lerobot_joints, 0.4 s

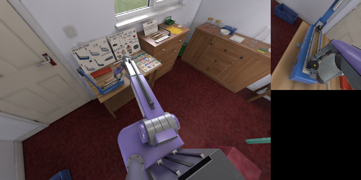R joints 8 83 165 36 -88 -100, 675 25 88, 1 -1 -100, 2 100 -1, 20, tips 14 30 121, 24 64 123, 6 66 123, -8 29 64, -17 31 57. Torso joints 664. Base. Camera 20 141 831, 49 -23 -84, -43 -90 0
{"j1.pos": 7.7, "j2.pos": 83.4, "j3.pos": 164.8, "j4.pos": 36.4, "j5.pos": -88.1, "j6.pos": -99.8, "grip.pos": 21, "thumb_x.pos": 14.3, "thumb_y.pos": 30.4, "thumb_z.pos": 121.3, "index_x.pos": 24.3, "index_y.pos": 64.1, "index_z.pos": 122.9, "middle_x.pos": 5.8, "middle_y.pos": 66.0, "middle_z.pos": 122.6, "ring_x.pos": -7.6, "ring_y.pos": 29.1, "ring_z.pos": 64.2, "little_x.pos": -16.9, "little_y.pos": 31.3, "little_z.pos": 56.6, "t1.pos": 664.2, "forward.pos": 0.0, "left.pos": 0.0, "turn_left.pos": 0.0}

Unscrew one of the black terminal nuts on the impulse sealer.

{"j1.pos": 4.4, "j2.pos": 83.9, "j3.pos": 232.0, "j4.pos": 27.8, "j5.pos": -108.9, "j6.pos": -129.7, "grip.pos": 19, "thumb_x.pos": 14.3, "thumb_y.pos": 30.2, "thumb_z.pos": 121.2, "index_x.pos": 24.2, "index_y.pos": 64.2, "index_z.pos": 122.9, "middle_x.pos": 5.8, "middle_y.pos": 65.9, "middle_z.pos": 122.6, "ring_x.pos": -7.9, "ring_y.pos": 29.1, "ring_z.pos": 63.3, "little_x.pos": -15.9, "little_y.pos": 31.4, "little_z.pos": 56.6, "t1.pos": 664.2, "forward.pos": 0.0, "left.pos": -0.1, "turn_left.pos": 0.0}
